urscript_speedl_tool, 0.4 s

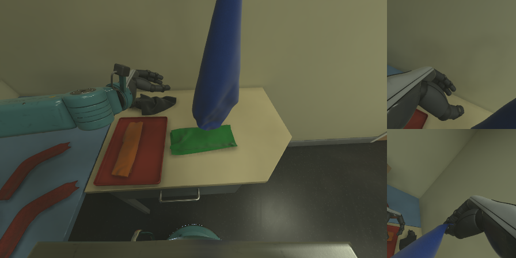R 71 -12 411, -40 89 21, -76 -45 47, 0, tips 15 42 125, 22 49 125, 5 45 124. L -98 258 388, 78 41 48, 53 -1 -85, 36, tips 15 -21 125, 21 -73 125, 4 -73 125. Base. Head 0 52. Camera 1359, 0 78 62, 100 0 0

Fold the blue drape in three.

speedl(in_tool([0.016, -0.014, -0.008, 0.02, 0.20, -0.50]), a=5) # right
rq_move(254) # right
set_thumb([0.000, 0.000, 0.000]) # right
set_index([0.000, 0.000, 0.000]) # right
set_middle([0.000, 0.000, 0.000]) # right
speedl(in_tool([0.000, 0.000, 0.000, 0.00, 0.00, 0.00]), a=5) # left
rq_move(158) # left
set_thumb([0.000, 0.000, 0.000]) # left
set_index([0.000, 0.000, 0.000]) # left
set_middle([0.000, 0.000, 0.000]) # left
set_base([0.000, 0.000, 0.000])
set_head([0.00, 0.00])
